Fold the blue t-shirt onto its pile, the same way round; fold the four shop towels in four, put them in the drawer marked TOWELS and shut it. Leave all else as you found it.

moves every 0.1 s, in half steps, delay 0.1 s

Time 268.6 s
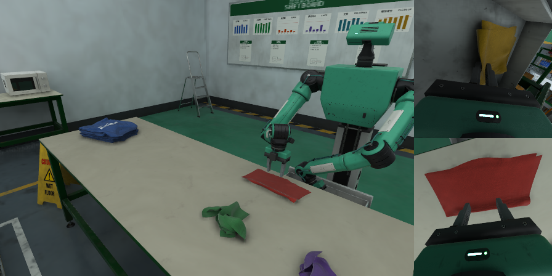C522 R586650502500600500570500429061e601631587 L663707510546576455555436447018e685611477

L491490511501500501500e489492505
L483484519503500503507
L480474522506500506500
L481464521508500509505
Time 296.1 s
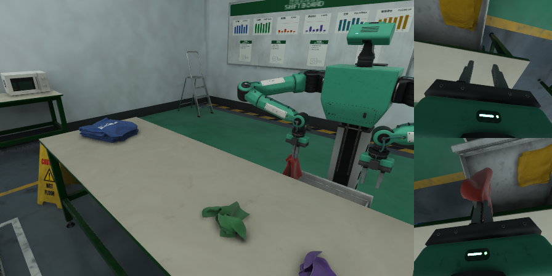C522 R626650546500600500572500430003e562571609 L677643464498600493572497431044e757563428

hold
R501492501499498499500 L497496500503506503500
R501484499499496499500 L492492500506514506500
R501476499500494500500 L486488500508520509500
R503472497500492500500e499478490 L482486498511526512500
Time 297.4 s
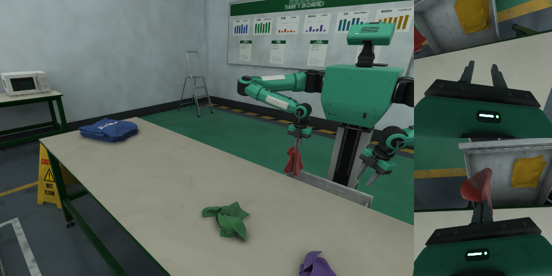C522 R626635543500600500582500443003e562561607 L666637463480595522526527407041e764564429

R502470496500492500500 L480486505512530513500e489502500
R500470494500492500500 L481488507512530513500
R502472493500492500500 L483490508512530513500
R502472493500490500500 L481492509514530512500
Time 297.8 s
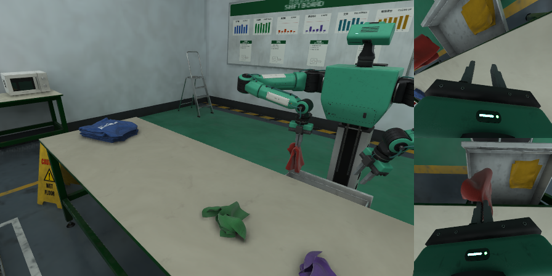C522 R626629542500600500585500448003e562557606 L662635464478591535501537407038e763566429

R502474493500490500500 L481490509514530512500
R502474493500490500500 L483492508512528513497
R502474493500492500500 L484492510512528513500
R502474493500492500500 L484494512512528513500
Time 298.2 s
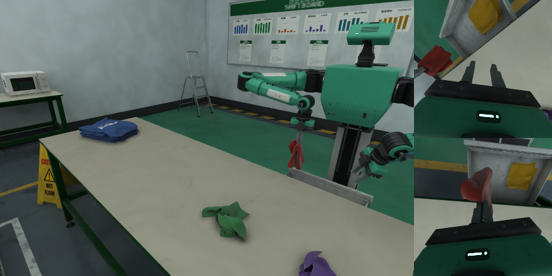C522 R626624540500600500589500454003e562554605 L658633466479585549478545413035e759569429

R502474493500490500500e500482494 L483496511512526516500
R502474493499488499500e502480496 L481494509514522520500e486522503
R502474493499488499500 L481494512515520524500e491520503
R500474492500488500500 L480494514516518526500e491530505
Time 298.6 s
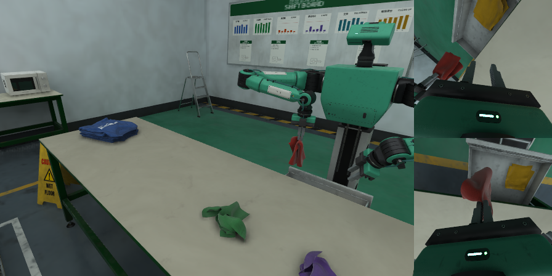C522 R626619538500600500592500460003e562550604 L654633467478577559460548422035e757574429

R502476490500488500500 L481494515515518524500e490536507
R502478490500488500500 L480494514515518524500e484534507
R499476490500488500500 L480494514516518526500e481532507
R499476490500490500500 L480494514516518526500
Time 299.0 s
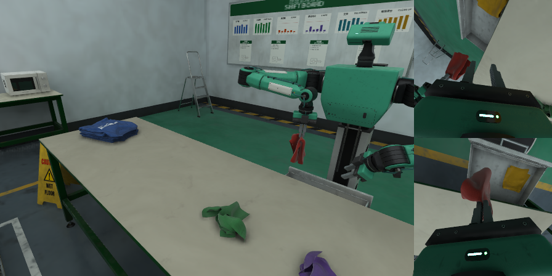C522 R626614535500600500595500469003e562548602 L649632470474564572438547437035e754581431

R500476489500490500500 L480494517515518524500
R502478487500488500500 L480494517515518524497
R502476487500488500500 L480494517515518524500
R500476489499488501500 L481494515516518523500
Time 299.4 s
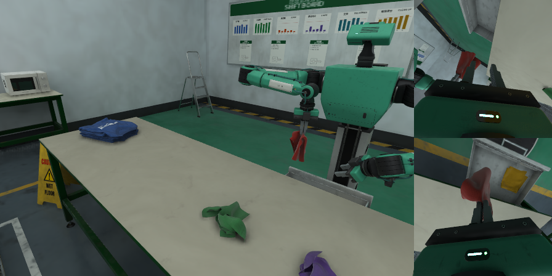C522 R626610533500600500597500476003e563545600 L645631473474552581424541449032e750588433

R500478489499488501500 L481494518516518523500
R499480487500488500500 L480494519516518526500
R499478487500488500500 L480494519516518526500e457530516
R500478486500488500500 L481494518515518524500
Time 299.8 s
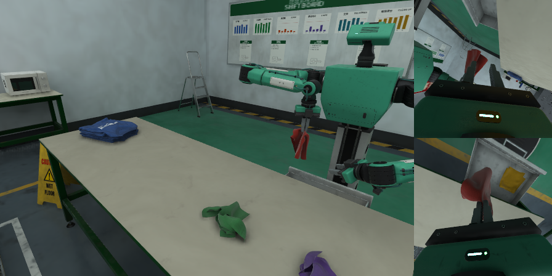C522 R626605530500600500599500484003e563543598 L641630476478537590412532465032e743596436

R500478486500488500500 L481494518515518524500
R500480486500490500500 L481494518515518524500
R500480486500490500500 L481496521515518524500
R500480486500488500500 L481494521515518524497
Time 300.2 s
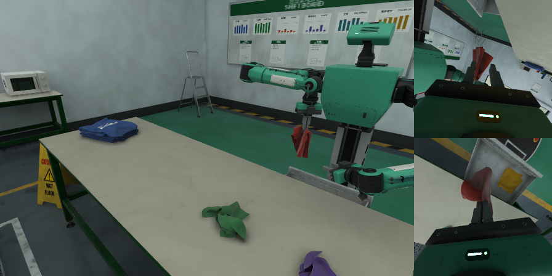C522 R625601527500600500600500492003e564541596 L636629480485523596403518481032e733602440

R500482486500488500500 L484496521515518522500
R499484487500490500500 L485496517512516519500
R500486492500492500500 L488498514510512516500
R502490493 L493496510508508511500e470504512
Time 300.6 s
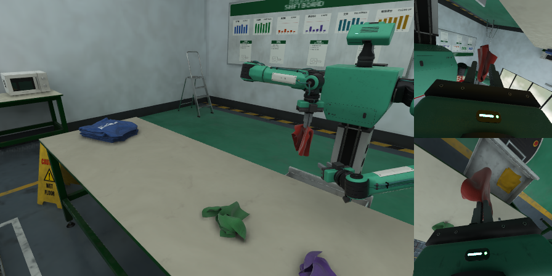C522 R625597523500600500600500501003e565540594 L632629484496511599400503495029e724606445

L498498507
hold
hold
R501498501 L501498501499500501500
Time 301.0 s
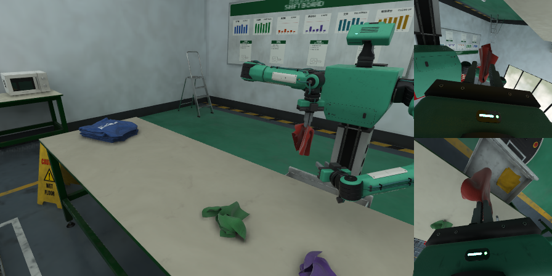C522 R625597523500600500600500501003e565540593 L632629484497509600400500497029e723606446

hold
hold
hold
hold
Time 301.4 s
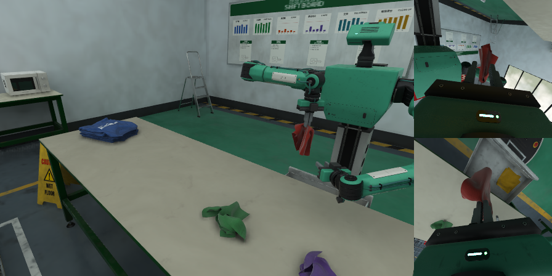C522 R625597523500600500600500501003e565540593 L632629484497509600400500497029e723606446

R504498502 L503498500
hold
hold
hold
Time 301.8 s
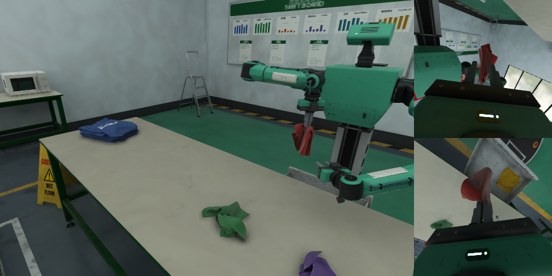C522 R625597523500600500600500501003e565540593 L632629484497509600400500497029e723606446

hold
L504496513500498500503
L505496526500496500505
L506496541501492499500
L506496550503490500503
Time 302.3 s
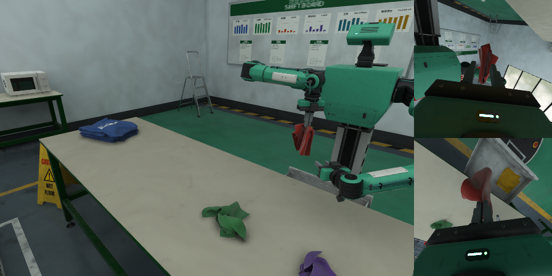C522 R625597522500600500600500501003e565540593 L632628488495509599400500495034e726608446

L504496554501488501500
L502498554500488500503
L500498552500488500500
L497498552503488500500
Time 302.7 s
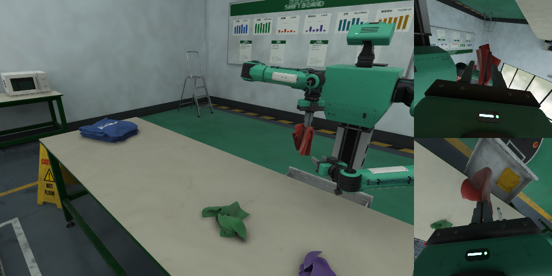C522 R625597523500600500600500501003e565540593 L632628499487509599401500487040e732612447

L496498554501490501500
L496500554500492500500
L495498552
L493500554500498500503
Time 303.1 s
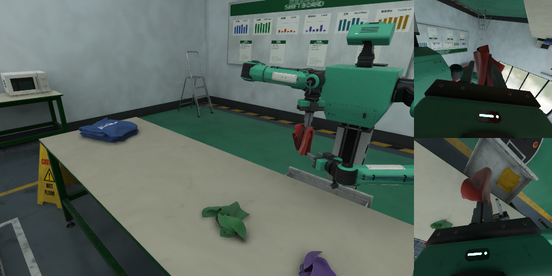C522 R625597523500600500600500501003e565540593 L631628510480508598402500480040e733615449

L493500551
L492500544
L494500534
L495500524
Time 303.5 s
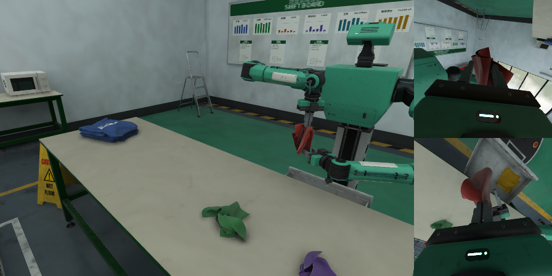C522 R625597523500600500600500501003e565540593 L629629521480508598402500480043e731618452

L498498513
hold
hold
hold
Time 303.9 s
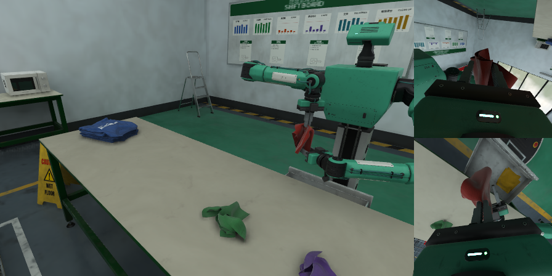C522 R625597523500600500600500501003e565540593 L628629522480508598402500480043e730618452

hold
hold
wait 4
R501498501500494500500 L504500493500502500500e496492496
R501498501500488500500 L507500482500504500497
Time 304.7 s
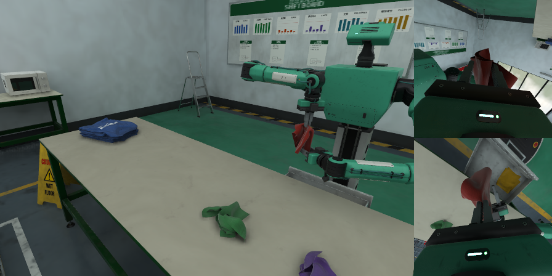C522 R625597523500600500600500503003e565540593 L629629522480508598402500480043e730618452

R499498501500482500500 L511498471500504500500
R497498500500478500500 L511498465500506500500
R497498500500474500500e498498504 L508498468500506500500
R497500500500472500500 L502498476500506500500
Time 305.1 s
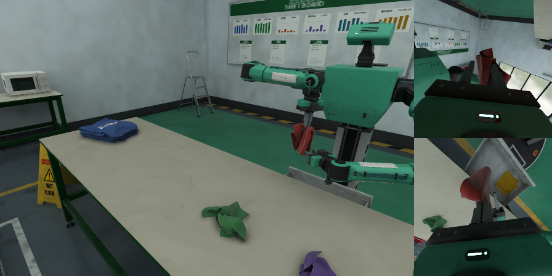C522 R624597522500600500598500521003e565540594 L630629514484508598401500484040e730616450

R497498500499470501500 L497498486500508500500
R497498500499466501500 L495498491500510500497
R497498500500464500500 L496498493500510500500
R497498497500464500500 L496498493500508500500
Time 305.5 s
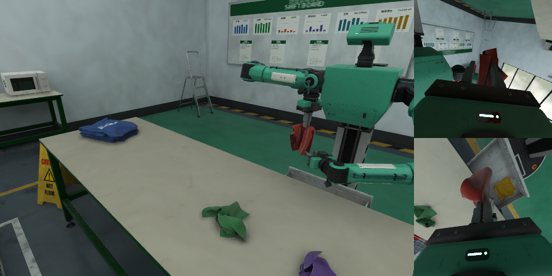C522 R623597522500600500589500545003e565541594 L629629511491507599400500491037e726615451

R497498497500462500500 L493500493500508500500
R497498497500462500500 L494500494500508500500
R497498497500464500500 L494500497500510500500
R497498497500464500500 L493500498499510501497
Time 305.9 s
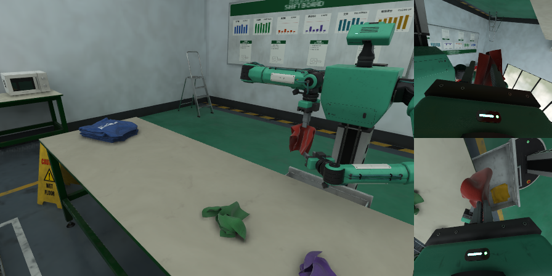C522 R622597521500600500576500565003e564542594 L628629510497507600400500497037e721614452

R497498497500464500500 L493498501499508501500
R497500497500464500500e500500500 L494498503500508500500e472488505
R497500497500466500500 L494500503500508500500
R499498496500470500500 L494498506500508500500
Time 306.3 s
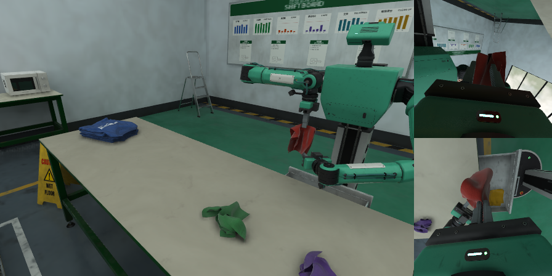C522 R621597520500600500554500584003e564543594 L625629510504507600400500504034e716612453

R499498496500476500500 L494500506500506500500
R500498497500484500500 L497498506
R500498500500492500500
hold
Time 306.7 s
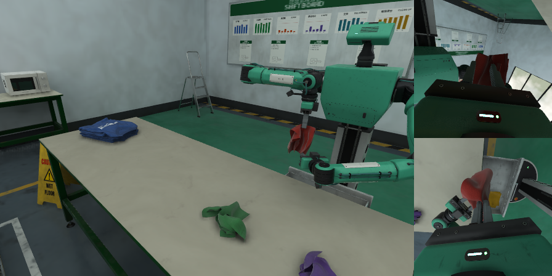C522 R620597519500600500545500589003e564543593 L624629511506507600400500506034e713612454

hold
hold
hold
hold
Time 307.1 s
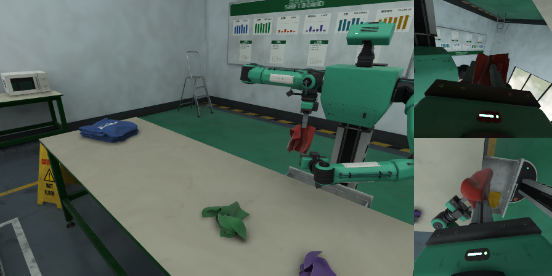C522 R620597519500600500546500589003e564543593 L625629511506507600400500506034e713612454

hold
hold
hold
hold
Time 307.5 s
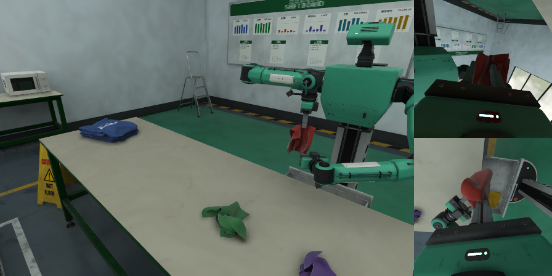C522 R620597520500600500546500589003e564543593 L625629511506507600400500506034e713612454

hold
hold
hold
hold
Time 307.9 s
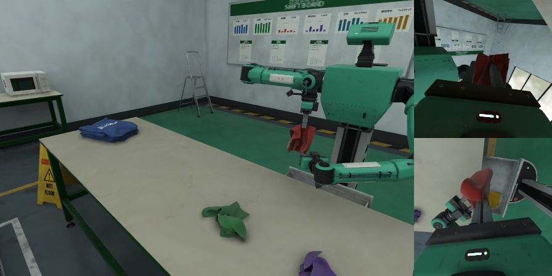C522 R620597519500600500546500589003e564543593 L625629511506507600400500506034e713612454

hold
L497500489
L495502474500496500500
L494502462500494500500
L495502455500492500500
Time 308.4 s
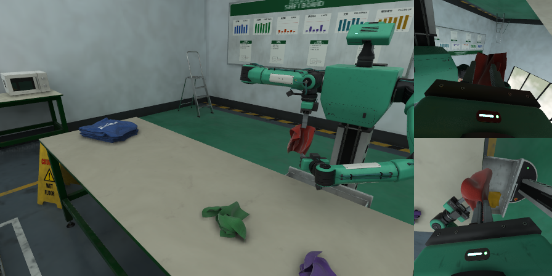C522 R620597519500600500546500589003e564543593 L623630505503507600400500503034e713611454

L497500456500490500500
L504498460500488500503
L512498469499486501500e530496482
L518496475499482501500e546498478
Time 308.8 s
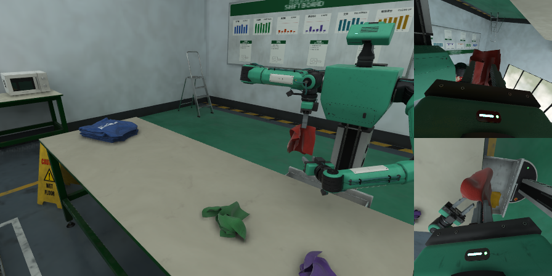C522 R620597519500600500546500589003e564543593 L624630497493508599400500493037e718611451

L522492479500476500500e560504479
L523488481500474500500
L524486482500474500500
L524486488500476500503
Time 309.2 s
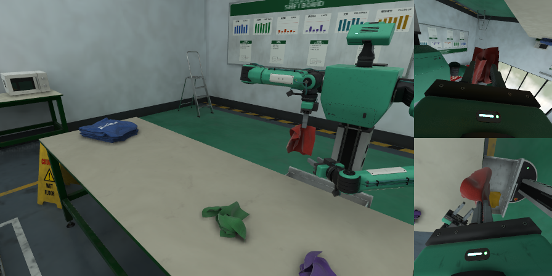C522 R620597519500600500546500589003e564543594 L628628493477508597403500477037e732612447

L521488493501482501500
L517490498501488501500
L510494499500492500500
hold
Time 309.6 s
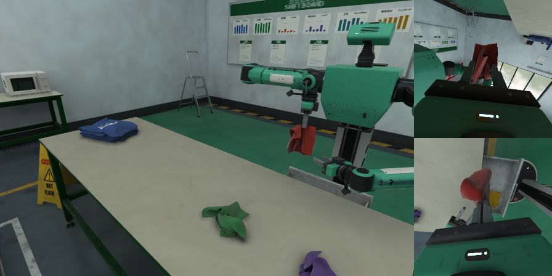C522 R620597519500600500546500589003e564543594 L631626492467508594406500467040e742612445

L501498501500500500500
hold
hold
hold
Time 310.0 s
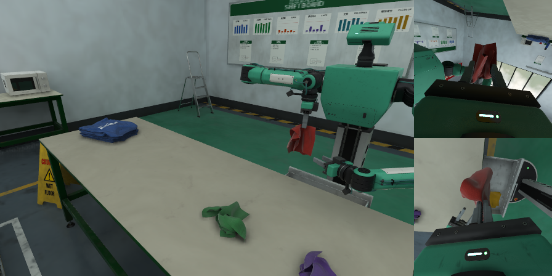C522 R620597519500600500546500589003e564543593 L631626492467508594406500466040e742612445

hold
hold
hold
hold
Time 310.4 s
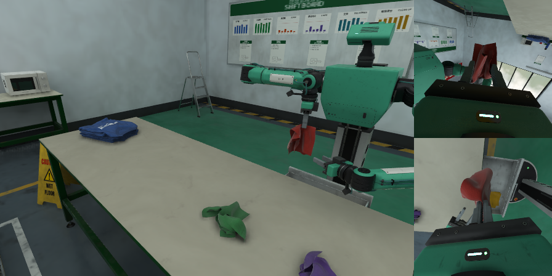C522 R620597519500600500546500589003e564543593 L631626492467508594406500466040e742612445

hold
hold
hold
L497494506499506499500
L491490511496512498500
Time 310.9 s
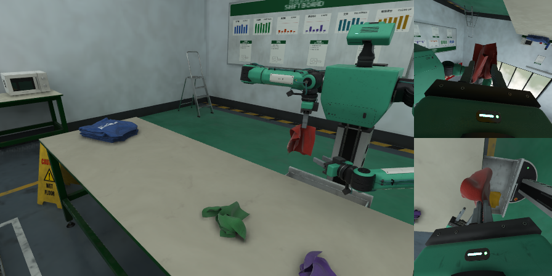C522 R620597519500600500546500589003e564543593 L631626492467508594406500467040e740612445

L485488517493520498500
L484490521492524500500e432476499
L483490522492528500500
L485490522490526498500
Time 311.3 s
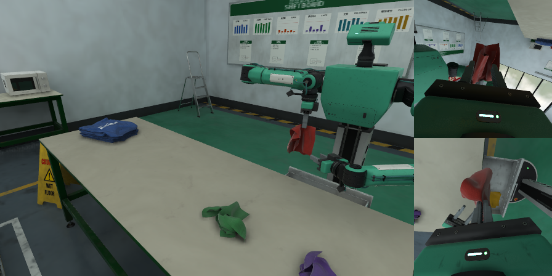C522 R620597519500600500546500589003e564543593 L628624495482512598402499482040e728608445

L485494522492522497500
L487498524493518498500
L491500531
L496502537
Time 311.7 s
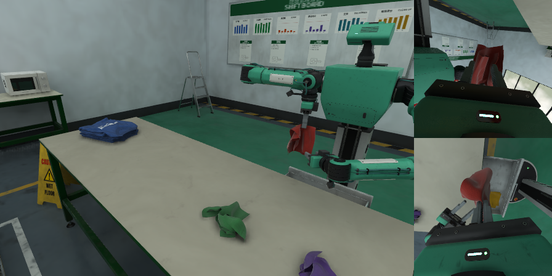C522 R620597519500600500546500589003e564543593 L624623500497518598400500497040e718606447

L503506538500500500500
L505506537
L506504533
L507504524e499502501
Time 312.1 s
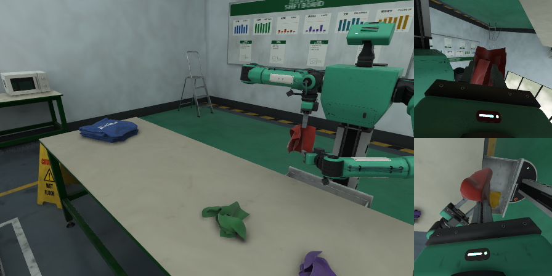C522 R620597520500600500546500589003e564543593 L624625509497518598400500497040e718608449

hold
L503500503
hold
hold
hold
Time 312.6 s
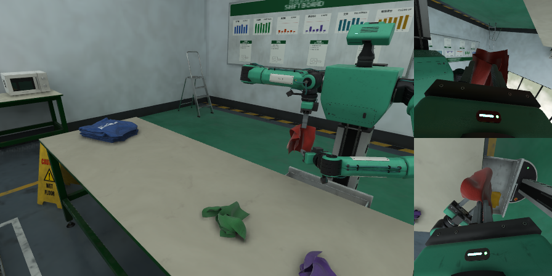C522 R620597519500600500546500589003e564543593 L625626510497518598400500497040e718608449

hold
hold
L501498501500500500490
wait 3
L503498500500500500488
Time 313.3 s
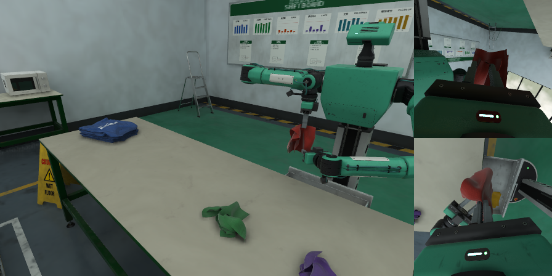C522 R620597519500600500546500589003e564543593 L625626510497518598400500497030e718608449

hold
hold
L501498501
L501498501500500500491
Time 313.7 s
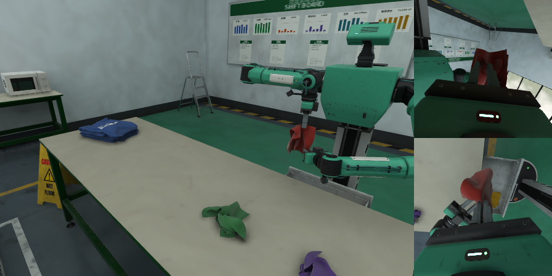C522 R620597519500600500546500589003e564543593 L625626510497518598400500497009e718608449

hold
hold
hold
L501498501499500501492
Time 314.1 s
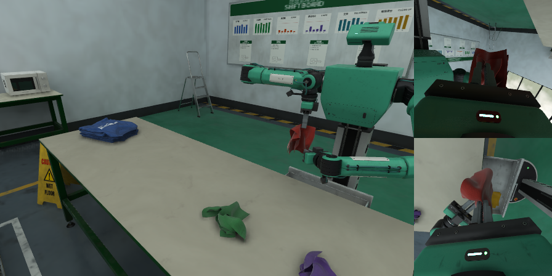C522 R620597519500600500546500589003e564543593 L625625510497518598400500497004e718608449

hold
hold
hold
hold
